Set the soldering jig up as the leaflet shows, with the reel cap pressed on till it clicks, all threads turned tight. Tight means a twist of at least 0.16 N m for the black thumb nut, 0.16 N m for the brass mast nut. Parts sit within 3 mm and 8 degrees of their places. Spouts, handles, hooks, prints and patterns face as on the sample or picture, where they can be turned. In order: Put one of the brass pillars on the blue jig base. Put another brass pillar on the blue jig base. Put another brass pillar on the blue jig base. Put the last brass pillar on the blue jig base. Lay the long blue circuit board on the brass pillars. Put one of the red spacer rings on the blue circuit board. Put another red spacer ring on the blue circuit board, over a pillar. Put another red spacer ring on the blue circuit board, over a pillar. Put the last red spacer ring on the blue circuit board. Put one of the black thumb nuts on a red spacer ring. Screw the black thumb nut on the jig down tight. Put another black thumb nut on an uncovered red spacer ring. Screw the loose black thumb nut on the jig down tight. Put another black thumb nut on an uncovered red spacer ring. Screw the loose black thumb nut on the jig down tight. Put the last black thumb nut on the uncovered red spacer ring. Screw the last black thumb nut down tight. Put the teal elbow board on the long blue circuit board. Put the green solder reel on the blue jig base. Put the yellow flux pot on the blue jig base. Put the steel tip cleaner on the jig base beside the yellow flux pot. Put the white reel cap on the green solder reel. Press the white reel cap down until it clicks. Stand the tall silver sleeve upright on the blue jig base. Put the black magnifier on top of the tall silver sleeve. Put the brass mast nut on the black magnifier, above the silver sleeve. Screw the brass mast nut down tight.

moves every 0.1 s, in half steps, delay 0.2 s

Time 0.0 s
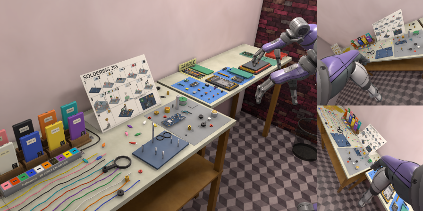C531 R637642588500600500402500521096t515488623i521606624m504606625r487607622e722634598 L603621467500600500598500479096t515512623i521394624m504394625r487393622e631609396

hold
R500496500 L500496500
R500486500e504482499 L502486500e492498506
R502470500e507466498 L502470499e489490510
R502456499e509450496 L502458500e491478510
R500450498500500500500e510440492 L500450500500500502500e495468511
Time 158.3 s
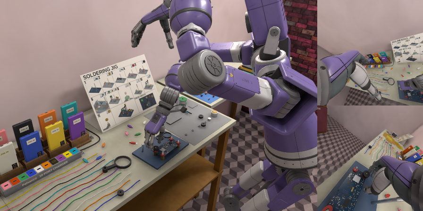C531 R502704509500600500435500424039t515521624i524579626m506571625r490540566e551628588 L498582489500600500598500482096t515512623i521394624m504394625r487393622e530578423

R501500480
Ri500501500
hold
R496500499
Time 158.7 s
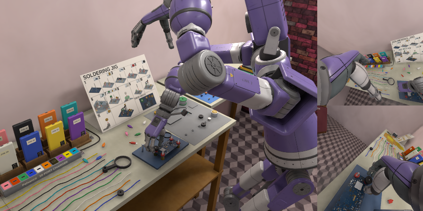C531 R503704503500600500435500424036t515521624i524570625m506573625r490540566e549630584 L499582488500600500598500482096t515512623i521394624m504394625r487393622e530578423

R475500492i500502500
R458500486
R476500490
R505500495
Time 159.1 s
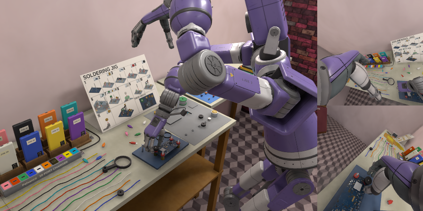C531 R501704502500600500435500424038t515520624i524572625m506573625r490540566e548629583 L499582489500600500598500482096t515512623i521394624m504394625r487393622e530578423

R522500493t501504500
R525500483t503503500
R516500475t504504500
R514500475t505506500
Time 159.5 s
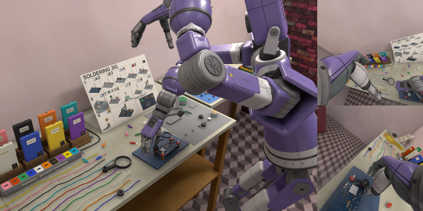C531 R499704501500600500435500424041t512518624i524574625m506573625r490540566e547630582 L498582489500600500598500482096t515512623i521394624m504394625r487393622e530578423

R536500504e511500521
R555500538t503510499
R535500541t500503499
R496500524t499499500
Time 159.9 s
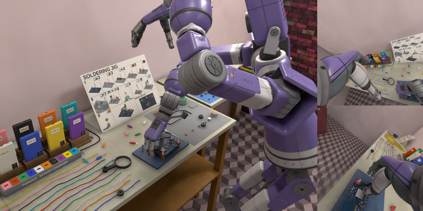C531 R504704498500600500435500424039t516520625i524574625m506573625r490540566e548631582 L498582488500600500598500482096t515512623i521394624m504394625r487393622e530578423

R468502521t498497500
R460502530m499493499
R471502536m499493499
R482500531i499497500
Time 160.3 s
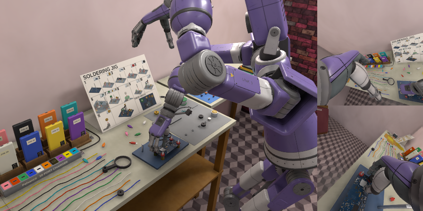C531 R506704504500600500436500424039t516522624i524574625m507578626r490540566e551630587 L499582488500600501598500482096t515512623i521394624m504394625r487393622e530578423

R496502493i499494500m500501500
R504502456i499493500
R506500456i500494500
R503500478
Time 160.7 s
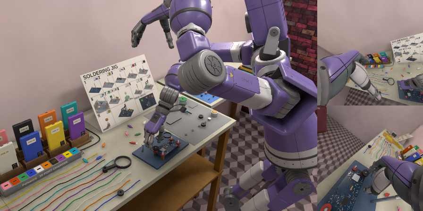C531 R502704509500600500435500424038t515521624i523576625m506571625r490540566e551628588 L499582489500600500598500482096t515512623i521394624m504394625r487393622e530578423

Ri500501500
hold
R500500500500496500500t500502500i500499500m500498500
R500500500500484500500t500503500m500499500e491478496
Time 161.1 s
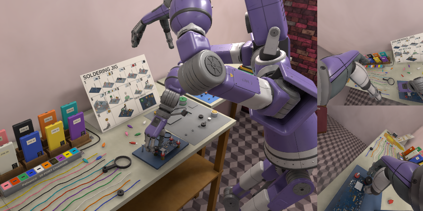C531 R503704503500600500435500424037t515521624i523571625m506573625r490540566e549630584 L499582489500600500598500482096t515512623i521394624m504394625r487393622e530578423

R500500500500468498500t501512498i500493499m500495499r500500498
R500500500500456500500t500501500i500499500m500499500r500499500
R500500500500446500500t500509498i500495499m500495499r500500499
R498500501500440500500t499496501i500502501m500500501r500500501e500528490
